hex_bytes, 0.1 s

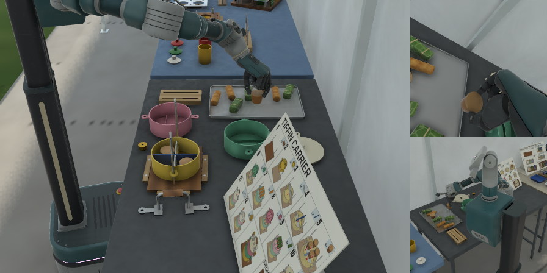R 162 768 1343, -1 100 -7, 93 -1 -35, 23, tips 15 21 124, 15 72 125, 6 45 63, -10 42 56, -22 41 51. Base. Camera 867, -1 58 82, 100 1 0

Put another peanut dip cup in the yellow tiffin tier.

7FF8047C580280080DEC8800800800800800800800800800800800800800800800800800800
